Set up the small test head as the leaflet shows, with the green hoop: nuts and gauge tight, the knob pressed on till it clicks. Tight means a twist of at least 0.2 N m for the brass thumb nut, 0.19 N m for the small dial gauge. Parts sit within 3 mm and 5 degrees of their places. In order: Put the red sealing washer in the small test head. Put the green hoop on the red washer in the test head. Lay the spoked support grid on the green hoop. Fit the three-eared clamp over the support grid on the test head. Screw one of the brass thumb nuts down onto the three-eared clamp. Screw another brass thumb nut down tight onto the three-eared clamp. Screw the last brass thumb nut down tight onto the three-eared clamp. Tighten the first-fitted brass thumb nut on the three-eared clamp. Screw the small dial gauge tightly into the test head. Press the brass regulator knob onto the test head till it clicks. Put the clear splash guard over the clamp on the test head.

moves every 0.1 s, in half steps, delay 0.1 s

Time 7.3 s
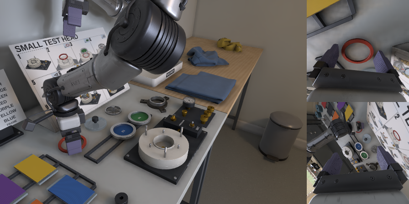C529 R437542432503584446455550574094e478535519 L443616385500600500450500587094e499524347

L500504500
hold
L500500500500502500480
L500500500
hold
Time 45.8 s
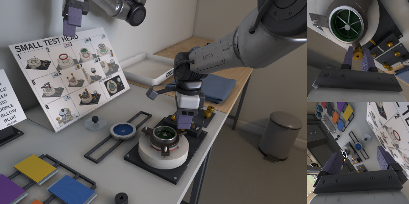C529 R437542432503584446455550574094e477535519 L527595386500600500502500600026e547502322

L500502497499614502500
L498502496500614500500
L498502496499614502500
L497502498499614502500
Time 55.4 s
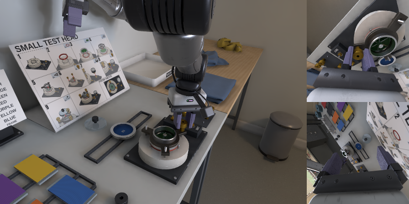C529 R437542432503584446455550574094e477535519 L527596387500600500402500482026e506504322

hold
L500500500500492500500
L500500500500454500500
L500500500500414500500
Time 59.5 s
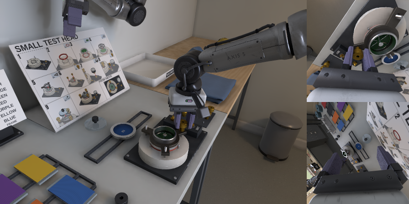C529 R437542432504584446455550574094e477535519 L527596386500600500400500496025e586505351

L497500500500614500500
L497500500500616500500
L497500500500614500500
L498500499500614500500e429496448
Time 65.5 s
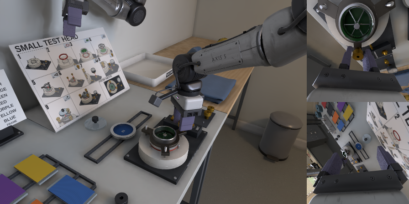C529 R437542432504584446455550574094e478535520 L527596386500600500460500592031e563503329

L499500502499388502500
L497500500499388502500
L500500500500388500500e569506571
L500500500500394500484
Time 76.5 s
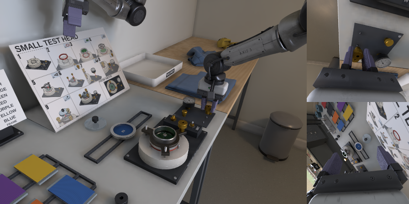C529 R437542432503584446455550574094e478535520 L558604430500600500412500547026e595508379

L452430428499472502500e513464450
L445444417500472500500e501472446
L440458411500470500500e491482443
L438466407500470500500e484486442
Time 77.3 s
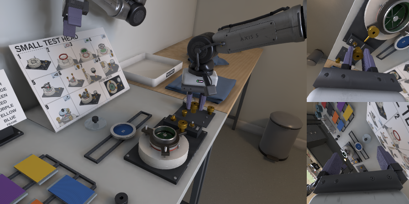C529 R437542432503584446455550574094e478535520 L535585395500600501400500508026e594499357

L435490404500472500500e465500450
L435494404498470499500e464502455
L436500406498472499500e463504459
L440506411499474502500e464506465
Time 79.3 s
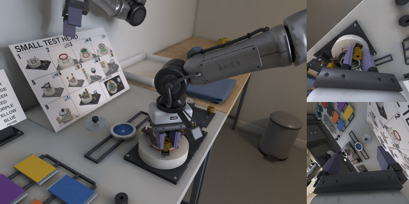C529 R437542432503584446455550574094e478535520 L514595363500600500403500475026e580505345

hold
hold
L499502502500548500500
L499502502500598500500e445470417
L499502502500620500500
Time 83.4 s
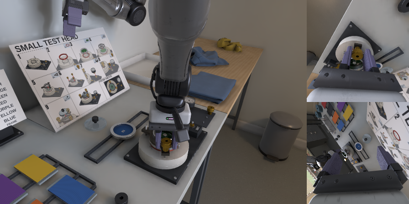C529 R437542432503584446455550574094e478535520 L514596363500600500400500498031e507486312

L500500500500386500500
L498500499502380501500
L498500499502380501500
L500500500500380500500
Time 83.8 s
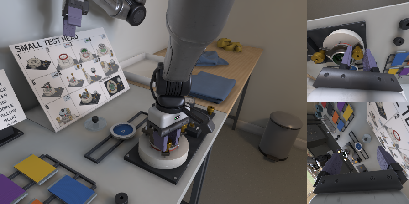C529 R437542432503584446455550574094e478535520 L514596363500600500432500427031e515487311

L500500500500378500500
L500500500500380500500
L500500497500380500500
L498500499500380500500
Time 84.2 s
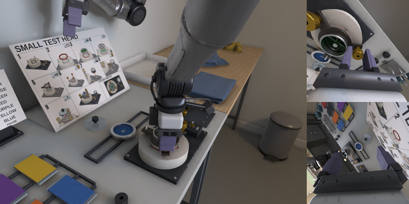C529 R437542432504584446455550574094e478535520 L514596363500600500513500401031e522487310

L500500500500380500500
L502500501500380500500e520502500
L500500500500380500500
L498500499500380500500
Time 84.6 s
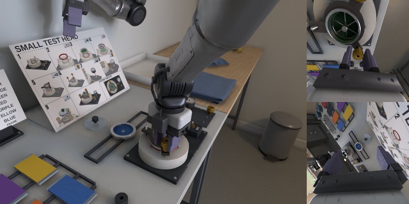C529 R437542432504584446455550574094e478535520 L514596363500600500584500446031e527488311

L501500498500380500500
L502500501500380500500
L502500501500380500500
L500500500500378500500
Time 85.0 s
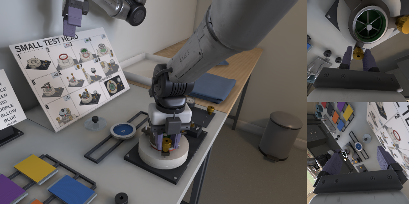C529 R437542432503584446455550574094e478535520 L514596363500600500596500529031e532489311

L500500500500378500500
L500500500500380500500
L502500501500382500500e521504506
L502500501500380500500
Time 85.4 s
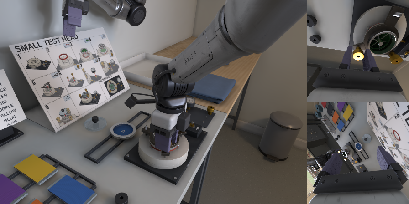C529 R437542432503584446455550574094e478535520 L514596363500600500539500592031e538490312

L499500502500380500500
L500500500500378500500
L500500500500380500500
L500500500500380500500
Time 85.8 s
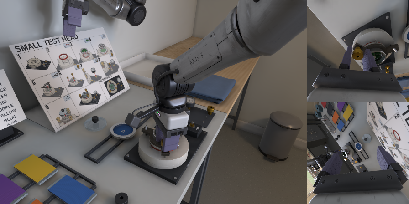C529 R437542432504584446455550574094e478535520 L514595363500600500454500589031e544491314

L500500500500380500500e536510515
L499500502500380500500
L499500502500380500500
L502500501500384500484
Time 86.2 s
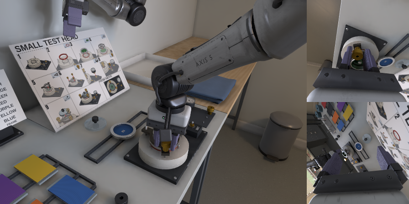C529 R437542432503584446455550574094e478535520 L514595363500600500402500522031e552493317

L500500500500420500500e534510521
L500500500499466502500
L498500499
L498500499500500500500
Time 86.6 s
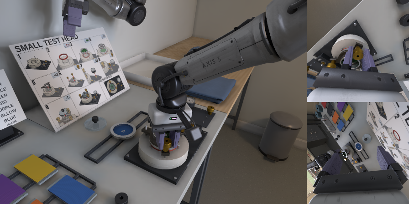C529 R437542432503584446455550574094e478535520 L514595363500600500403500475025e559495322

hold
hold
L498500499499548502500
L500500500499598502500
L498500499500620500500
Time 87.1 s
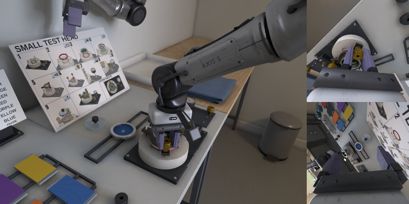C529 R437542432504584446455550574094e478535520 L514595363500600500401500486025e558495321

L498500499500620500500
L498500499499620502500e451488478
L498500499499622502500
L498500499500622500500
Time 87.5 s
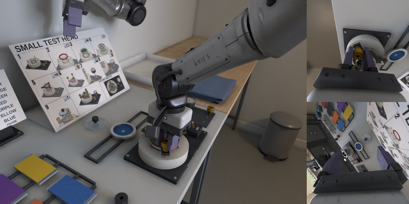C529 R437542432503584446455550574094e478535520 L514595363500600500425500567025e548492316

L498500499500620500500
L498500499500620500500
L498500499500622500500
L498500499500620500500
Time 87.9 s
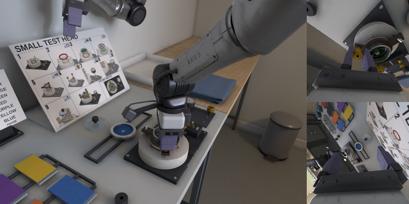C529 R437542432503584446455550574094e478535520 L514596363500600500504500600025e540490313

L498500499500620500500
L497500500500620500500
L497500500500620500500
L497500500500620500500
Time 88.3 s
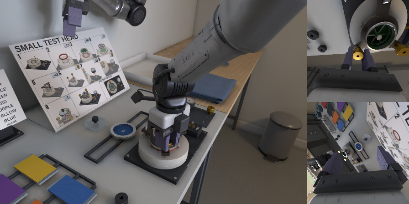C529 R437542432503584446455550574094e478535520 L514596363500600500579500562025e535489312

L497500500500620500500
L497500500500620500500e470496497
L497500500500622500500
L497500500500622500500
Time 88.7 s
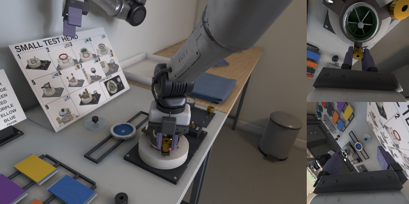C529 R437542432503584446455550574094e478535520 L514596363500600500598500480025e530488311

L497500500500620500500
L499500502500620500500
L499500502500620500500
L499500502500620500500
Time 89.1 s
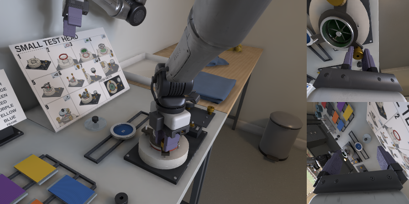C529 R437542432503584446455550574094e478535520 L514596363500600500547500412025e524488310

L499500502500620500500
L500500500500620500500e464498500
L500500500500620500500
L500500500500620500500
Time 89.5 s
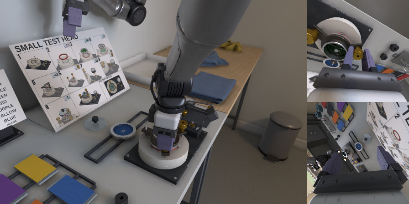C529 R437542432503584446455550574094e478535520 L514596363500600500462500407025e518487310

L500500500500622500500
L500500500500622500500
L500500500500612500510
L498500499500572500506
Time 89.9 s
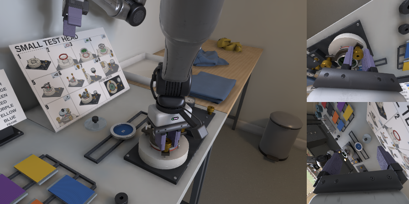C529 R437542432503584446455550574094e477535519 L514596363500600500405500470025e511487311

hold
hold
hold
hold
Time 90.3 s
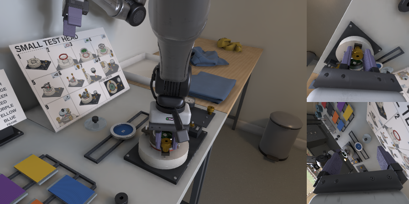C529 R437542432503584446455550574094e477535519 L514596363500600500400500501031e507486311

L502500501500492500500
L502500501500452500500
L502500501500408500500
L501500498500384500500
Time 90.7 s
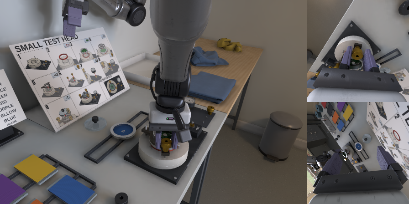C529 R437542432503584446455550574094e477535519 L513596363500600500401500488031e509487311

L500500500500380500500
L498500499500380500500
L500500500500380500500
L498500499500380500500
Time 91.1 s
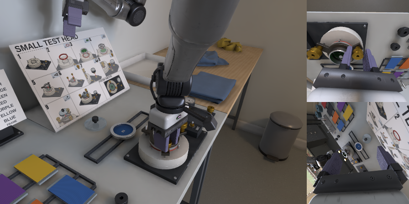C529 R437542432503584446455550574094e477535519 L514596363500600500444500417031e517487310

L500500500500380500500
L500500500500380500500
L500500500500380500500
L500500500499380502500
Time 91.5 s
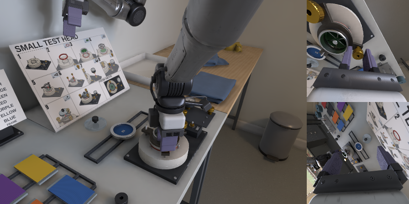C529 R437542432503584446455550574094e477535519 L514596363500600500528500404031e523488310

L500500500500378500500
L500500500500378500500e519502502
L500500497500380500500
L500500500500382500500
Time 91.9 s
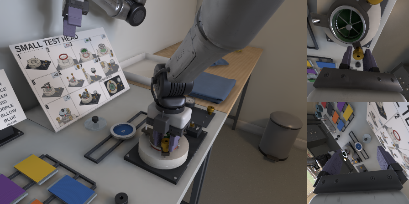C529 R437542432503584446455550574094e477535519 L514596363500600500592500460031e529488311

L503500500500380500500
L502500501500380500500
L500500500500380500500
L500500500500380500500
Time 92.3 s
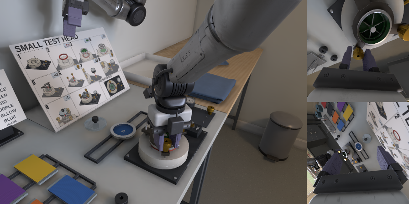C529 R437542432504584446455550574094e477535519 L514596363500600500590500544031e534489311

L500500500500380500500
L502500501500380500500
L502500501500380500500e524506508
L500500500500380500500
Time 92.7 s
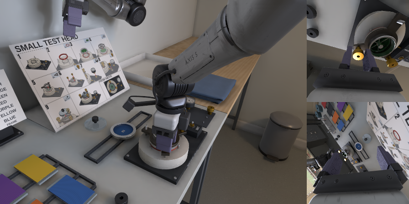C529 R437542432504584446455550574094e477535519 L514596363500600500535500594031e540490313

L497500500500380500500
L500500503500380500500
L502500501500380500500
L500500500500380500500e538510516
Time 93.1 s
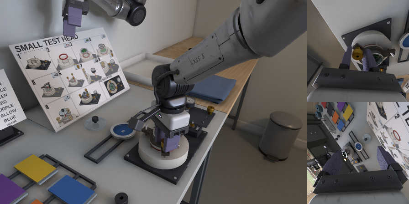C529 R437542432503584446455550574094e478535520 L514596363500600500441500581031e546492315

L500500500500380500500
L499500502499380502500
L500500500500388500484e548516529
L500500500500428500500
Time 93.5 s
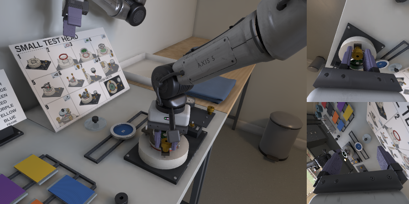C529 R437542432503584446455550574094e478535520 L514596363500600500402500518031e555494319

hold
hold
L499500502500500500500
hold
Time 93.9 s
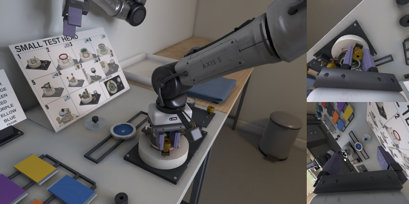C529 R437542432503584446455550574094e478535520 L514596363500600500403500475026e559496322

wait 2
L499500502500550500500
L499500502500598500500
L500500500500620500500e443484469
L500500500500620500500
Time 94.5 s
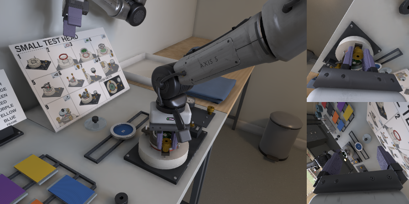C529 R437542432503584446455550574094e478535519 L514596363500600500400500508026e555494319

L500500500500620500500
L500500500500620500500
L500500500500620500500
L498500499500620500500
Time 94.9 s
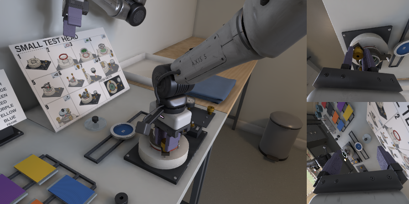C529 R437542432503584446455550574094e478535520 L514596363500600500442500582026e546492315

L498500499500620500500
L498500499500620500500
L498500499500622500500
L498500499500620500500
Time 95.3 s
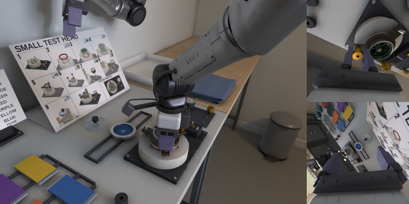C529 R437542432503584446455550574094e477535519 L514596363500600500525500597026e539490313

L498500499500620500500e468494493
L498500499500620500500
L498500499500620500500
L498500499500622500500
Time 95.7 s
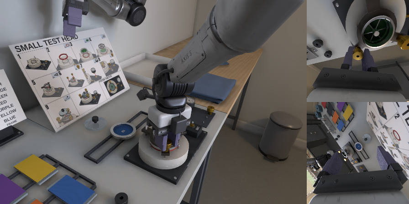C529 R437542432503584446455550574094e477535519 L514596363500600500590500543026e533489311

L498500499500620500500
L498500499500620500500
L498500499500620500500
L497500500500620500500
